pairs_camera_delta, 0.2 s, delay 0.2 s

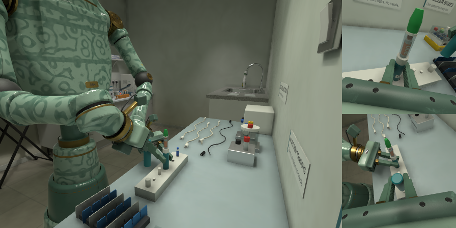R -65 97 518, 40 49 78, 85 13 -52, 21. L -17 152 634, 62 50 -60, -75 15 -65, 20. Base. Camera 365, 1 -97 -23

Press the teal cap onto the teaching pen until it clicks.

R: position x=+8 y=-80 z=-4 rotation rx=+0.3 ry=+0.0 rz=-0.2 grip=-6 | L: position x=+0 y=+0 z=+0 rotation rx=+0.0 ry=+0.0 rz=-0.2 grip=-4 | base forward=+0 left=+0 turn_left=+0.0
